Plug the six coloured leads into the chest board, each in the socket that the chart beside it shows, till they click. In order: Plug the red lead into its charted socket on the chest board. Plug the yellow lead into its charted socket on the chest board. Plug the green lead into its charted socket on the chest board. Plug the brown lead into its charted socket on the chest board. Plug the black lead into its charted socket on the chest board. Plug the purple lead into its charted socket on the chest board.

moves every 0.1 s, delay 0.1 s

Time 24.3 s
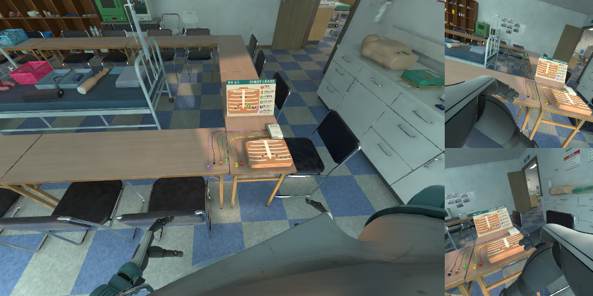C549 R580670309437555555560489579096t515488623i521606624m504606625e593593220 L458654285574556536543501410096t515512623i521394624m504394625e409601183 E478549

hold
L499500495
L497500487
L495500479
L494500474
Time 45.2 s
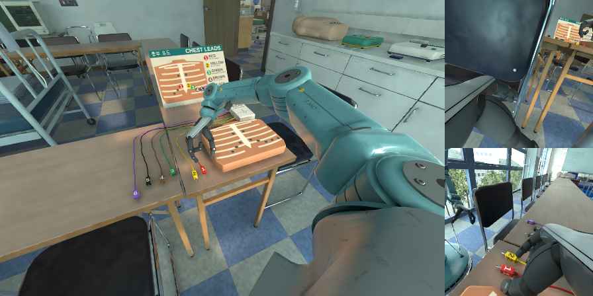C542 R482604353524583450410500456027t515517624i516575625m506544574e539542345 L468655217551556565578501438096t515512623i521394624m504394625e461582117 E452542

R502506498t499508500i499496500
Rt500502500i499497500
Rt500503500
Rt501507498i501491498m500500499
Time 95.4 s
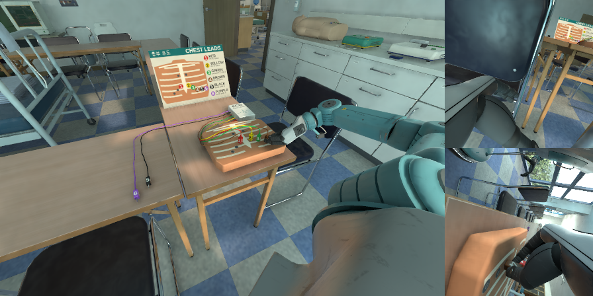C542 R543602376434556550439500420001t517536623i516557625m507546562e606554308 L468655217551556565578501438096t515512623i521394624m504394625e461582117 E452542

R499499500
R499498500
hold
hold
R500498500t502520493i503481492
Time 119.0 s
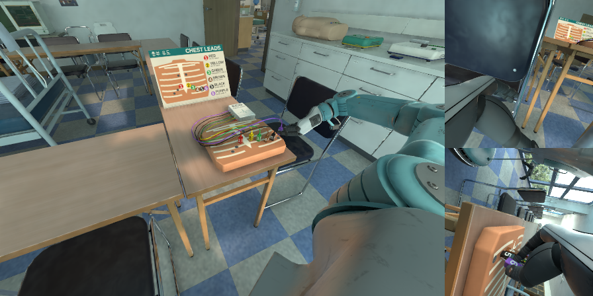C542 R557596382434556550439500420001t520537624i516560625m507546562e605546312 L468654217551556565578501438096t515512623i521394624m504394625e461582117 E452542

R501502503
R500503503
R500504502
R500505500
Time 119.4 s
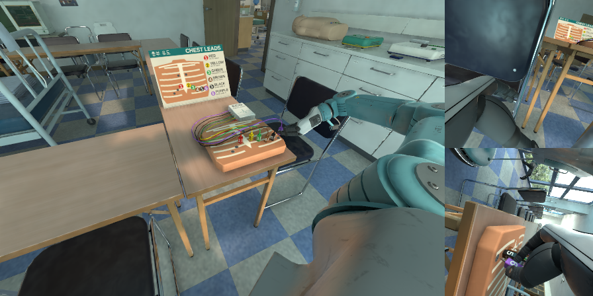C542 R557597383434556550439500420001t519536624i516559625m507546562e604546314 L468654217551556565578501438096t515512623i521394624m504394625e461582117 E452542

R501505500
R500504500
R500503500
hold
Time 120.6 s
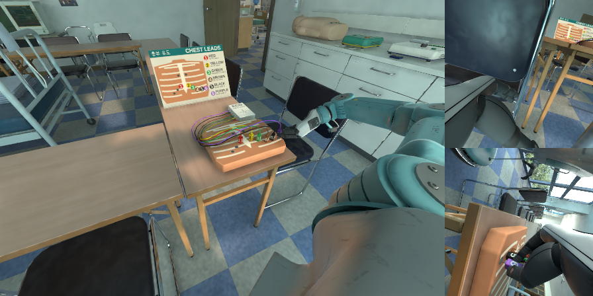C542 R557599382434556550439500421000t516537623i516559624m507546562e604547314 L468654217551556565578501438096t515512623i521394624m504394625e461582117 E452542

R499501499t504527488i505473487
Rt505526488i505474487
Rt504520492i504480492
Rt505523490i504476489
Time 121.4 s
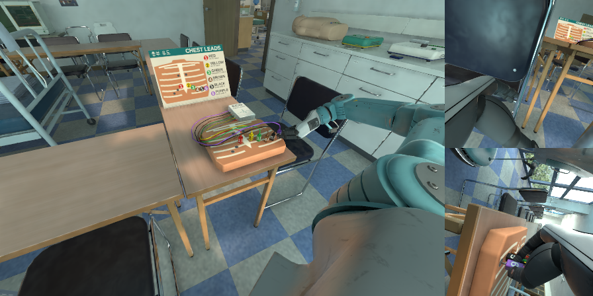C542 R557600382434556550439500421000t514537623i516559625m507546562e604547313 L468655217551556565578501438096t515512623i521394624m504394625e461582117 E452542

R501503501
R501505502t508535481i508465480
R501506502
R501507501e497503501
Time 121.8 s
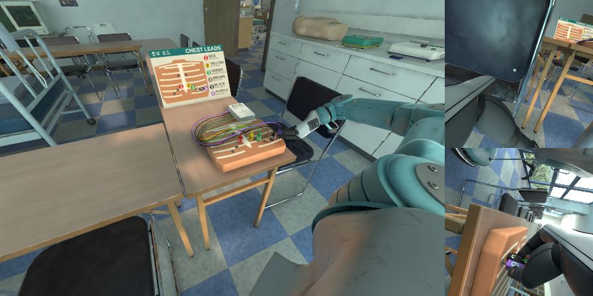C542 R557600382434556550439500420000t515537623i516559625m507546562e603547314 L468655217551556565578501438096t515512623i521394624m504394625e461582117 E452542

R501509501e498505501
R500510502
R500510501
R500508501
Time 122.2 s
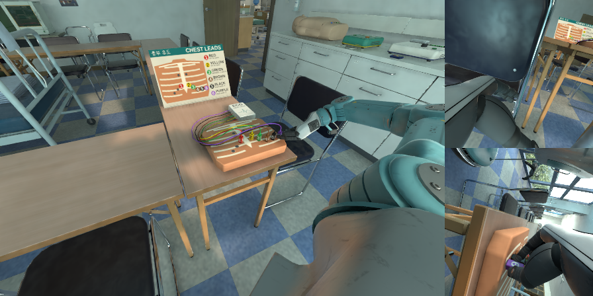C542 R558601382434555550439500420000t515537623i516559624m507546562e603547314 L469654217551556565578501438096t515512623i521394624m504394625e461581117 E452542

hold
Rt506535480
R500505501
R499502501
R499501501
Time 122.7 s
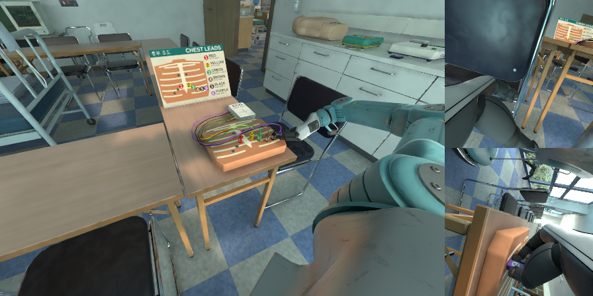C542 R558602382434555550439500421000t514538623i516559625m507546562e603547315 L469654217551556565578501438096t515512623i521394624m504394625e461581117 E452542

hold
hold
R499500501
R499498501
hold
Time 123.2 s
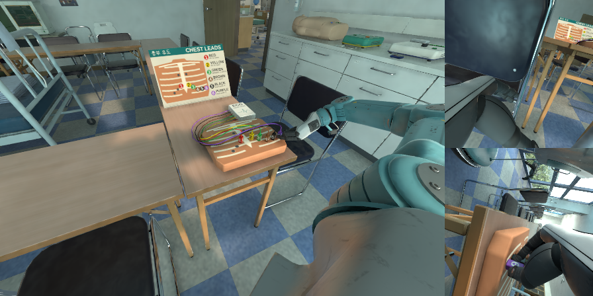C542 R558601382434556550439500420000t515538623i516559625m507546562e603547314 L469654217551556565578501438096t515512623i521394624m504394625e461581117 E452542

hold
Rt503528487i505472486
R500499500t501510497i502490497
R501498500t500499500i500501500
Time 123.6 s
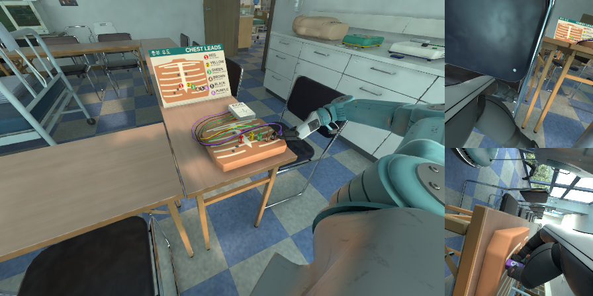C542 R557601382434556550439500420000t515537623i516560625m507546562e603547314 L469654217551556565578501438096t515512623i521394624m504394625e461581116 E452542

R502498499i499501500
R505495496t499499499i499501499
R509490493t499498500i499501500
R511481491t500493500i500505500m500500502
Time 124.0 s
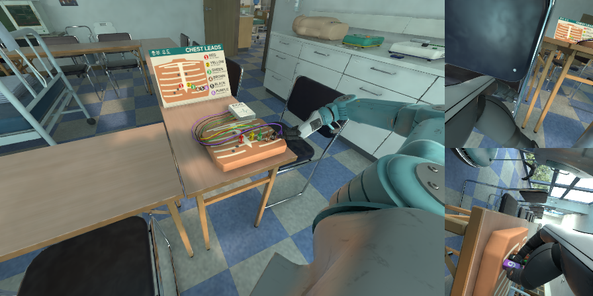C542 R559599381434556550439500421004t515535623i516562625m507546562e604547313 L469654217551556565578501438096t515512623i521394624m504394625e461581116 E452542

R511472491
R511464490t500491501i500508501m500499504e511496482
R510459489t500495501i500503501m499498507
R509460485t500492501i500507500m499498508
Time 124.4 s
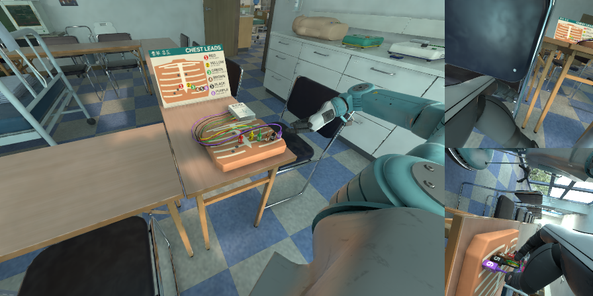C542 R563589378434556551439500421013t515528624i516567625m507545564e609546306 L468654217551556565578501438096t515512623i521394624m504394625e461582117 E452542

R508467482t500497500i500502499m500499507
R508472482t500493500i499506500m500500502
R508477482t500498500i499502500m500500502
R507483485t500493500i500507500
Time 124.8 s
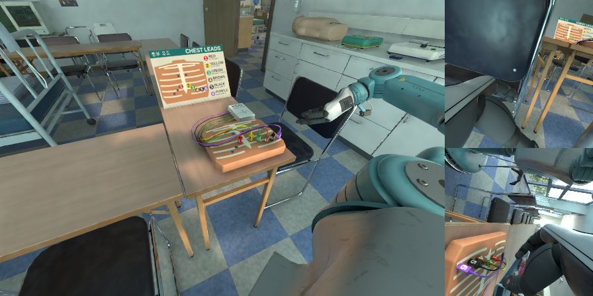C542 R567575371435556551439500421021t515522624i515573625m506543573e612543298 L468655217551556565578501438096t515512623i521394624m504394625e461582117 E452542

R505487488t500493500
R502493493i500505500e502502494
hold
R500500500
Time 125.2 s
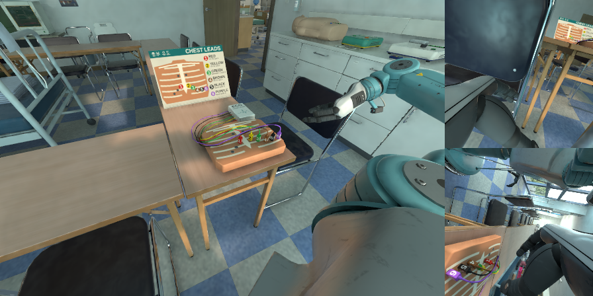C542 R569569366434556550439500421033t515514624i515580625m506543574e614542293 L468655217551556565578501438096t515512623i521394624m504394625e461582117 E452542

hold
hold
hold
hold
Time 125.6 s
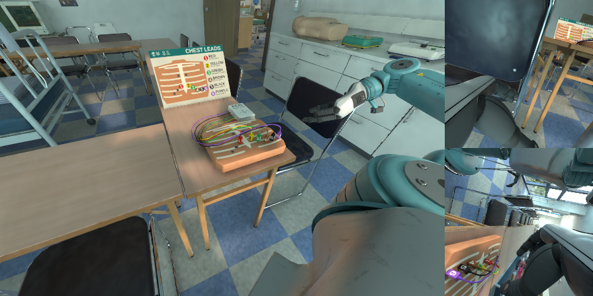C542 R569569365434556550439500421034t515513624i515580625m506543574e614542293 L468655217551556565578501438096t515512623i521394624m504394625e461582117 E452542

hold
hold
hold
hold
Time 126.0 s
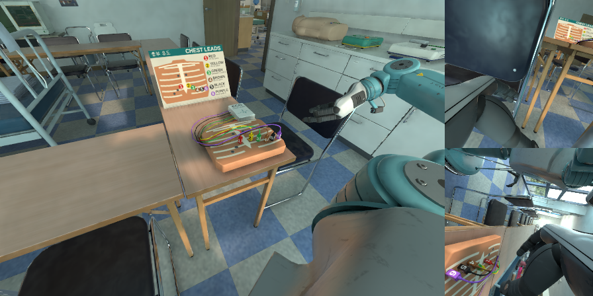C542 R569569365434556550439500421034t515513624i515580625m506543574e614542293 L468655217551556565578501438096t515512623i521394624m504394625e461582117 E452542

done
